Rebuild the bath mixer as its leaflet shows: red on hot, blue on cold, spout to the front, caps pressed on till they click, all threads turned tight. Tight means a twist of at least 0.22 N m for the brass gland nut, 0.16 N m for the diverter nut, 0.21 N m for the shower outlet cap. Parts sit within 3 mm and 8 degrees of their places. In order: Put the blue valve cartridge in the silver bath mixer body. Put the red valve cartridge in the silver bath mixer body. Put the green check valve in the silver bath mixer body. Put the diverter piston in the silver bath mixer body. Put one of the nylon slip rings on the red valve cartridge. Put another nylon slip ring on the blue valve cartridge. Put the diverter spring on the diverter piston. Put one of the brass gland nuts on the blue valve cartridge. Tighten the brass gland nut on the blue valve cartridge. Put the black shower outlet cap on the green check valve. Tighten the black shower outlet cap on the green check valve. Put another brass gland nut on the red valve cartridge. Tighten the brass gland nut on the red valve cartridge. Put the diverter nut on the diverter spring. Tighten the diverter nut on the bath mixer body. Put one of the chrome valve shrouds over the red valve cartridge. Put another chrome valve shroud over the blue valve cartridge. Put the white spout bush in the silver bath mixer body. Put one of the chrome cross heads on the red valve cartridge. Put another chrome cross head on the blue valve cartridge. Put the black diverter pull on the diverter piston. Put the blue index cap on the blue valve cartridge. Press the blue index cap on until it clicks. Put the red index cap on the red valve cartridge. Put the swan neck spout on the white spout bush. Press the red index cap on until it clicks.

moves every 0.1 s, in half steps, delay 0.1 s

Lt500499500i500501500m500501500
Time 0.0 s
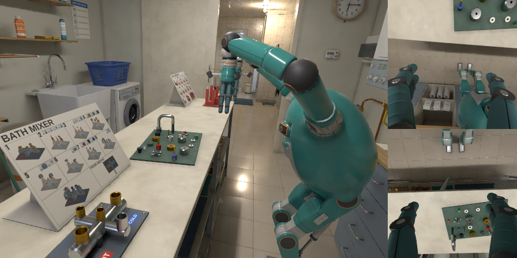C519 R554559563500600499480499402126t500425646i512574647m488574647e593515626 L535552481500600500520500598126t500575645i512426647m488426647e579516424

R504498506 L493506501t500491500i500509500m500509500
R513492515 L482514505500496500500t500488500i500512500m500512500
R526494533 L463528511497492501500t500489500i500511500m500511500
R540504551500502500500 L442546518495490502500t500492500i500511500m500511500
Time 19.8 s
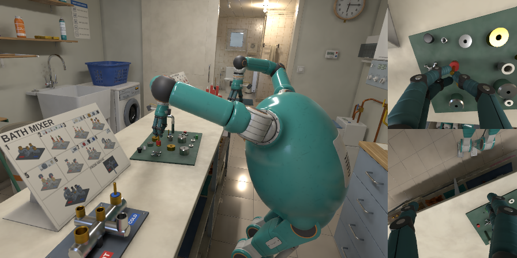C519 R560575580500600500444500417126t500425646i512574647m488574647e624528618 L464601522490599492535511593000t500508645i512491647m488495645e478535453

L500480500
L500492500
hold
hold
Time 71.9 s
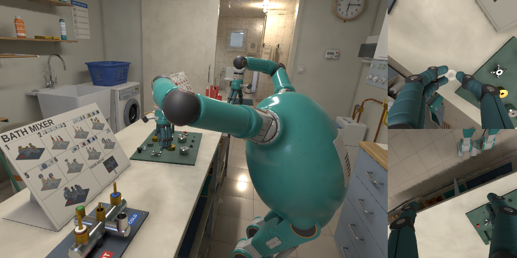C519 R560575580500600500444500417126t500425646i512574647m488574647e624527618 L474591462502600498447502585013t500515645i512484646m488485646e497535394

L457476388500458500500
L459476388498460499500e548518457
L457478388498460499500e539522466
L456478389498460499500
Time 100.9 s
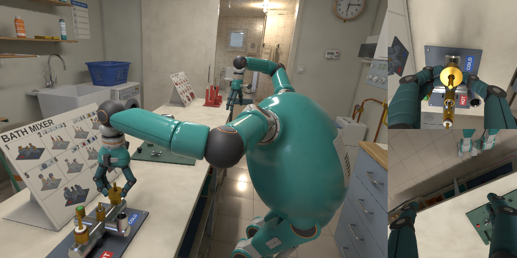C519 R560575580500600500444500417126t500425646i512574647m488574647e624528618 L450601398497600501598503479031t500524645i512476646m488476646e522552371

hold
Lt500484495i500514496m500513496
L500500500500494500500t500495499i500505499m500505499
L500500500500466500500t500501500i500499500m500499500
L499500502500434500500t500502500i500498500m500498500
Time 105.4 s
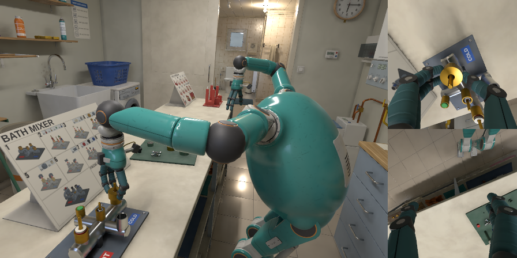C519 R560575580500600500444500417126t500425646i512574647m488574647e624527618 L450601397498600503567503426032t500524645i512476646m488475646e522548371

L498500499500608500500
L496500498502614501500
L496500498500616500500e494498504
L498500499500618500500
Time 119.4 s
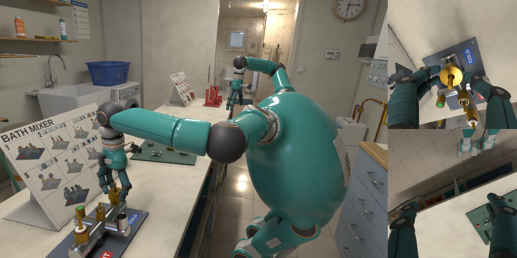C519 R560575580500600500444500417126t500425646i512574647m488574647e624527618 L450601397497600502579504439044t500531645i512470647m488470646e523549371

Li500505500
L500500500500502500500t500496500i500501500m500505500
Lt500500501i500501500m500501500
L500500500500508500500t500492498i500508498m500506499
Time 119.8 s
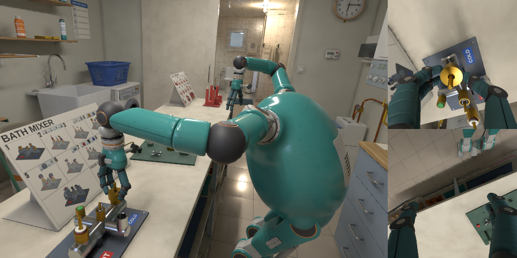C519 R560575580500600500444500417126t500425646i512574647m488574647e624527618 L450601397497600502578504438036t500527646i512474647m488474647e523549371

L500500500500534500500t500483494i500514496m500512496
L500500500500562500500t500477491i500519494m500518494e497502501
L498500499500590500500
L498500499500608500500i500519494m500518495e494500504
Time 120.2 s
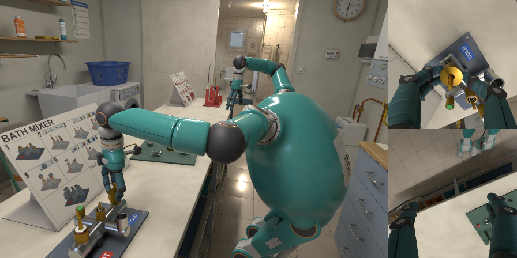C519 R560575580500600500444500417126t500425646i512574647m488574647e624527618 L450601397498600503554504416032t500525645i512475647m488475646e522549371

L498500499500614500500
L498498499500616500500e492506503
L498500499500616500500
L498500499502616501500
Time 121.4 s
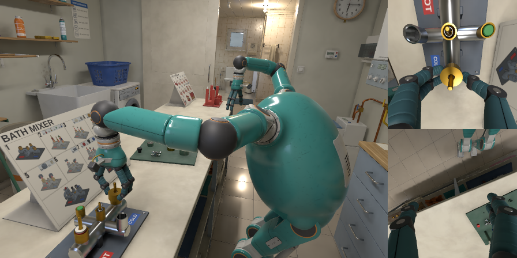C519 R560575580500600500444500417126t500425646i512574647m488574647e624527618 L449602398504600499409504542032t500525645i512476647m488475647e518548374

L500500500502618501500e504506497
L500500500502616501500
L502500501502616501500e506506496
L502500501502616501500
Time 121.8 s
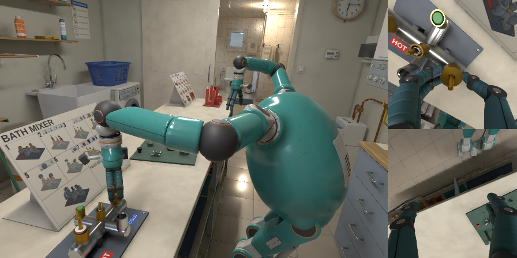C519 R560575580500600500444500417126t500425646i512574647m488574647e624527618 L450602398501600497473503596032t500525645i512476646m488475647e519549373

L500500500502616501500e507512495
L500500500502616501500
L500500500502616501500
L503500499500616500500e509508495
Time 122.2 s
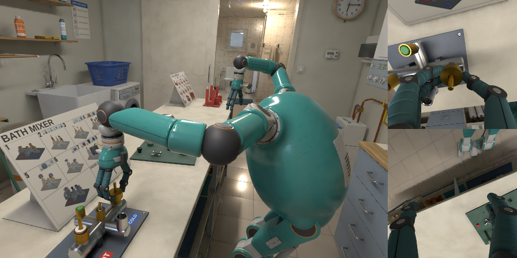C519 R560575580500600500444500417126t500425646i512574647m488574647e624527618 L450602398499600498555503583032t500525645i512476646m488476646e520550372

L501500498502618501500
L501500498502616501500e506508496
L501500498500610500500
L500500500500596500500e500504500
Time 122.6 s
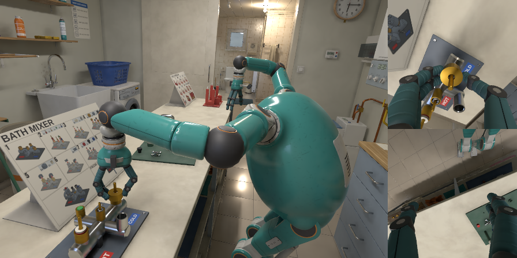C519 R560575580500600500444500417126t500425646i512574647m488574647e624527618 L450602398496600500599504513032t500525645i512476646m488476646e522552371

L500500500501558498500
L500500500501522498500
hold
hold
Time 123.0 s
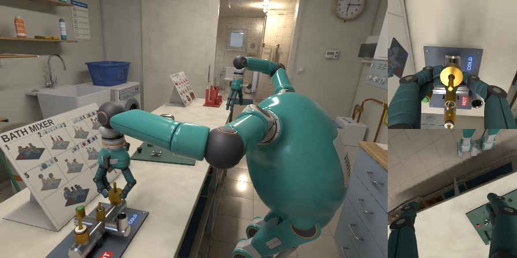C519 R560575579500600500444500417126t500425646i512574647m488574647e624528618 L450602398497600501597503477032t500525645i512476646m488476646e522552371

Lt500483494i500513496m500513496
L502500501500492500500t500494499i500505499m500505499
L502500501500466500500t500501500i500499500m500499500
L501500503500436500500t500502500i500498500m500498500e497500501
L499500502498410499500t500503500i500497500m500497500
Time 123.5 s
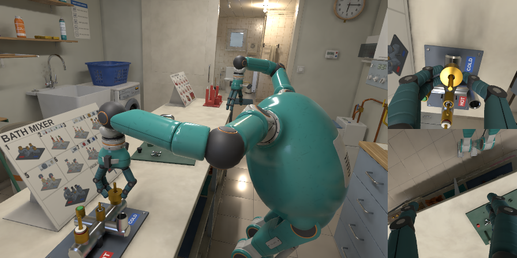C519 R560575580500600500444500417126t500425646i512574647m488574647e624528618 L450602398497600501599503488034t500526645i512475647m488474647e522552371

L499500502498394499500t500504500i500496500m500497500e494494504
L499500502500388500500i500497500
L497498501500388500500i500498500e494496504
L497500501500386500500
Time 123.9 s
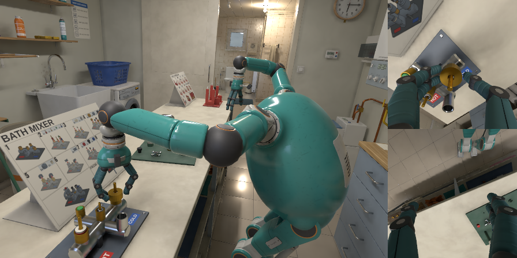C519 R560575580500600500444500417126t500425646i512574647m488574647e624528618 L450602398498600498582503557042t500530645i512471647m488471647e521551372

L497500501498386499500e491496505
L497500501498386499500t500501500
L497500501500386500500e494496504
L499502497500386500500
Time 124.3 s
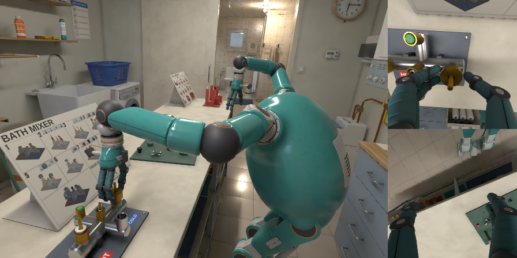C519 R560575580500600500444500417126t500425646i512574647m488574647e624528618 L450601398500600497511503599043t500531645i512470647m488470647e519549373

L498500499500386500500e494496504
L498498499498386499500
L498498499498386499500e497502501
L499500497500388500500
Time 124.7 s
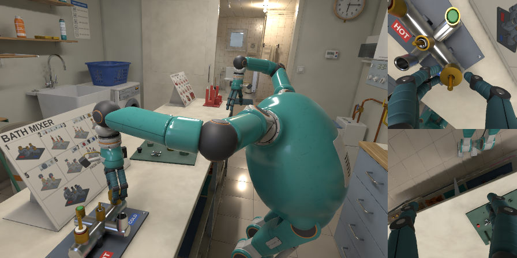C519 R560575580500600500444500417126t500425646i512574647m488574647e624528618 L449602398503600498433503574044t500531645i512470647m488470647e518548374

L499500497500388500500
L500502496498386499500e503500499
L499500497498386499500
L501500498500386500500
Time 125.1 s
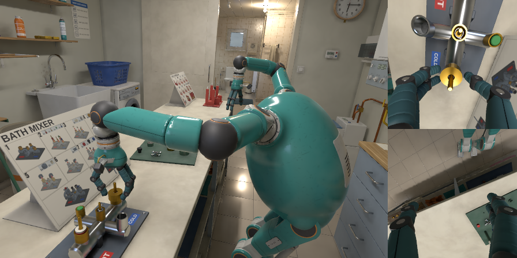C519 R560575580500600500444500417126t500425646i512574647m488574647e624527618 L449602398503600501400503500044t500531645i512470647m488470647e518548373

L501500498500386500500e506504496
L503500499498386499500
L503500499498386499500e506502496
L503500499500386500500
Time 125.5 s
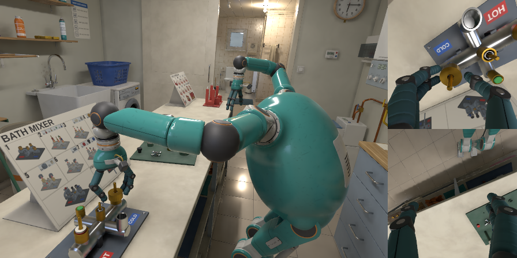C519 R560575580500600500444500417126t500425646i512574647m488574647e624528618 L449602397502600503434503425044t500531645i512470647m488470647e520548373

L503500499500386500500e509502495
L503500499500386500500
L502500501500388500500e506506496
L502500501500394500500
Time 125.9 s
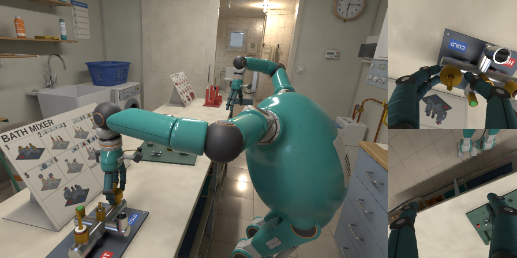C519 R560575580500600500444500417126t500425646i512574647m488574647e624528618 L450602397499600503512503401044t500531645i512470647m488470647e522548372

L502500501500406500500
L502500501500442500500
hold
hold
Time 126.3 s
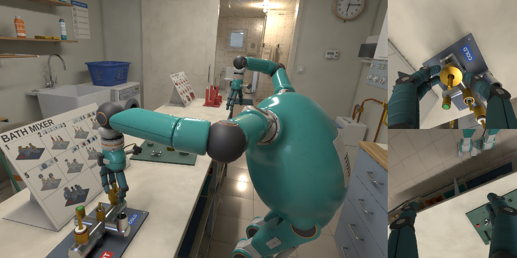C519 R560575580500600500444500417126t500425646i512574647m488574647e624528618 L450602397497600502569504428044t500531645i512470647m488470647e523548371

hold
Lt500495500i500505500m500505500
hold
L500500500500502500500t500495500i500505500m500505500
Lt500495500i500501500m500505500
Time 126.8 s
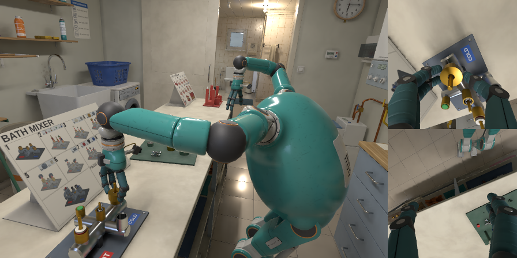C519 R560575580500600500444500417126t500425646i512574647m488574647e624528618 L450602398497600503570504429038t500528645i512473647m488473647e523548371

L500500500501502498500t500497499i500504499m500503499
L500500500501508498500t500489496i500510497m500509497e497504501
L500500500500530500500t500481493i500517495m500516495e498508499
L501500498500558500500t500478491i500518494m500517494
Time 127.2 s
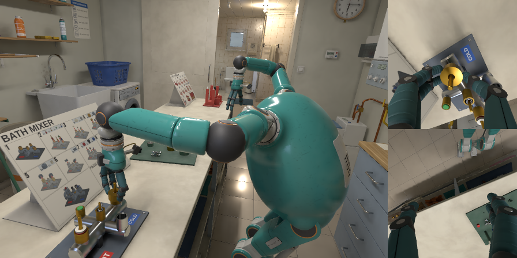C519 R560575580500600500444500417126t500425646i512574647m488574647e624528618 L450602398498600503568504427034t500526645i512474647m488475647e522548372

L499500497500584500500t500478492i500518494m500518494
L498500499500600500500e494500504
L498498499500606500500
L498498499500608500500e495506502
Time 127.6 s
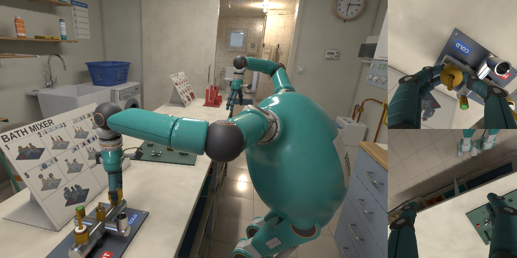C519 R560575580500600500444500417126t500425646i512574647m488574647e624528618 L450602397500600504518504402031t500524645i512476646m488476646e522549372

L498500499501610503500
L498500499502610501500
L497498501500610500500e490496506
L497498501500608500500
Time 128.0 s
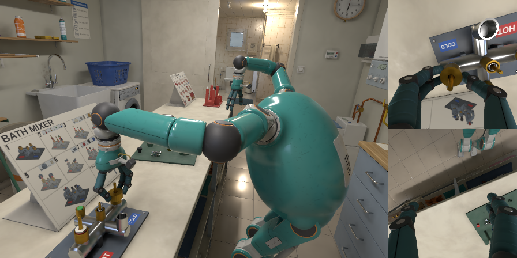C519 R560575580500600500444500417126t500425646i512574647m488574647e624527618 L450602397502600503441504419031t500524645i512476646m488476646e520548373

L497498501502608501500
L499500502502608501500e495502502
L499498502499610502500
L499498502499610502500
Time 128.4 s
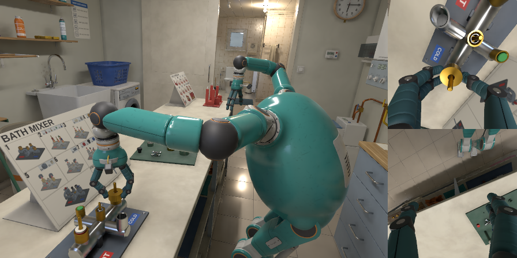C519 R560575580500600500444500417126t500425646i512574647m488574647e624528618 L449602398503600501401504486031t500524645i512476646m488476646e519548373

L499498502500610500500e497504501
L499498502502608501500
L500500500502602501500
L500498500500590500500
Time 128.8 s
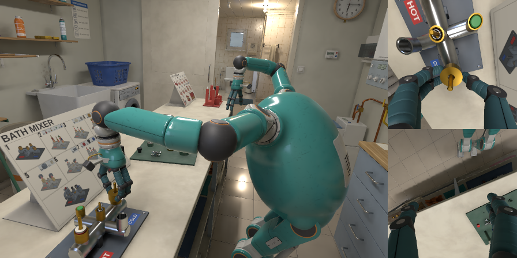C519 R560575580500600500444500417126t500425646i512574647m488574647e624527618 L449602398503600499422503562031t500524645i512476646m488476646e518549373

L500498500500556500500e500502500
hold
hold
hold
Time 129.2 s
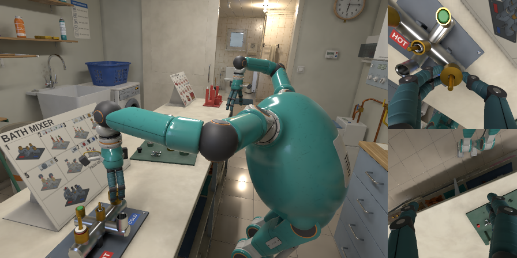C519 R560576580500600500444500417126t500425646i512574647m488574647e624528618 L450602398502600498454503589031t500524645i512476646m488477646e519549373

L498500499500502500500t500484494i500513496m500513496
Lt500495499i500505499m500504499
Lt500501500i500499500m500499500
L498498499500504500500t500502500i500498500m500498500
Lt500503500i500497500m500497500
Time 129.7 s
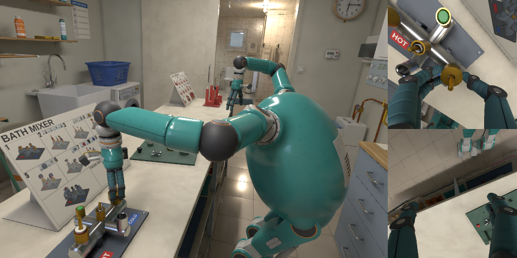C519 R560575580500600500444500417126t500425646i512574647m488574647e624528618 L450602398502600498454503589033t500526645i512475646m488475646e519549373

L499498502t500503500i500496500m500496500
L500488500t500510500i500491500m500489500
L500472500500498500500i500492500
L500450500i500494500m500494500
